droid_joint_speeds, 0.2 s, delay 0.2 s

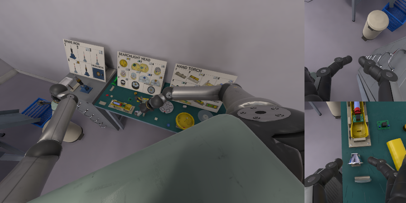R joints 40 49 -74 114 -33 -34 161, 486 -71 78, 41 46 -79, 74 -68 -1, 50, tips 0 -35 145, 23 100 131, 0 33 146, -23 103 129. L joints 42 19 -36 56 53 -94 139, 658 434 107, 4 54 -84, 100 -7 0, 12, tips 0 16 145, 23 -102 129, 0 -14 146, -23 -101 131. Torso joints 815. Base. Head -23 57. Camera 119 -28 747, 49 -21 -84, -39 -92 0

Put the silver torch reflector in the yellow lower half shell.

[-0.05, -0.08, -0.05, -0.16, 0.04, 0.01, -0.14, 0.60, 0.000, 0.000, 0.000, 0.000, 0.000, 0.000, 0.000, 0.000, 0.000, 0.000, 0.000, 0.000, 0.00, 0.00, 0.00, 0.00, 0.00, 0.00, 0.00, 0.91, 0.000, 0.000, 0.000, 0.000, 0.000, 0.000, 0.000, 0.000, 0.000, 0.000, 0.000, 0.000, 0.000, 0.000, 0.000, 0.00, 0.00, 0.00]
